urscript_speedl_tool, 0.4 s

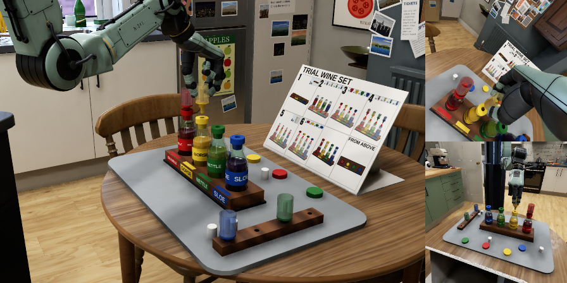R -29 316 1244, 0 100 0, 81 0 59, 26, tips 19 33 148, 30 78 150, 7 78 150, -14 52 67. Base. Camera 576, 0 35 94, 100 0 0

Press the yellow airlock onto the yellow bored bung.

speedl(in_tool([0.002, -0.001, 0.030, 0.00, 0.00, 0.00]), a=5)
rq_move(231)
set_thumb([0.000, 0.000, 0.000])
set_index([0.000, 0.000, 0.000])
set_middle([0.000, 0.000, 0.000])
set_ring([0.000, 0.000, 0.000])
set_base([0.000, 0.000, 0.000])
